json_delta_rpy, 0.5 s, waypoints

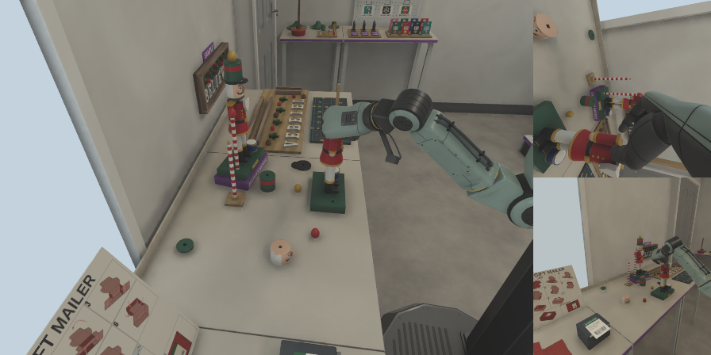R 499 -171 265, 10 -75 -65, 99 9 5, 15, tips 20 32 149, 21 81 150, 8 52 87, -13 48 79. Base. Camera 500 655 739, 19 -77 -61, -98 -21 -3

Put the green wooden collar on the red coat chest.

{"arm": {"position": {"x": -2.6, "y": 14.5, "z": 12.1}, "rotation": {"roll": 0.1, "pitch": 0.1, "yaw": -0.1}, "grip": 0.14, "thumb": {"thumb_x": -0.2, "thumb_y": -0.2, "thumb_z": 0.0}, "index": {"index_x": -0.1, "index_y": -0.2, "index_z": -0.1}, "middle": {"middle_x": -0.1, "middle_y": 0.3, "middle_z": 2.4}}}
